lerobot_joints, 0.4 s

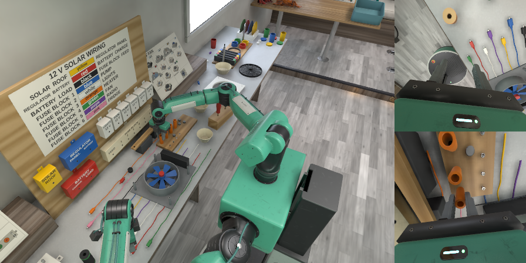R joints 90 39 -98 80 91 -82 130, 686 -265 66, 0 0 -100, -100 0 0, 21. L joints 114 75 -101 131 103 -95 -74, 408 335 209, 0 1 -100, 76 -65 -1, 56. Torso joints 595. Base. Camera 14 584 1160, 33 -63 -70, -88 -47 1
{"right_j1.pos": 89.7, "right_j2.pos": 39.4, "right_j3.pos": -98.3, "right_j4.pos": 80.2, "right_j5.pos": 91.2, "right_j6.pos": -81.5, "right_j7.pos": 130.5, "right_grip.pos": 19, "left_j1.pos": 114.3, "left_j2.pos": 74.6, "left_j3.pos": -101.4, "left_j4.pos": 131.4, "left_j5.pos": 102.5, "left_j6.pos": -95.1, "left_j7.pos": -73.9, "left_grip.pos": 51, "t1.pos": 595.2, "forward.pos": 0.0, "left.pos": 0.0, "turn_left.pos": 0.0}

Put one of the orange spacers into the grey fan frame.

{"right_j1.pos": 90.5, "right_j2.pos": 39.5, "right_j3.pos": -97.9, "right_j4.pos": 80.4, "right_j5.pos": 91.6, "right_j6.pos": -82.6, "right_j7.pos": 130.5, "right_grip.pos": 10, "left_j1.pos": 114.3, "left_j2.pos": 74.7, "left_j3.pos": -101.4, "left_j4.pos": 131.4, "left_j5.pos": 102.5, "left_j6.pos": -95.1, "left_j7.pos": -73.9, "left_grip.pos": 51, "t1.pos": 595.3, "forward.pos": 0.0, "left.pos": 0.0, "turn_left.pos": 0.0}
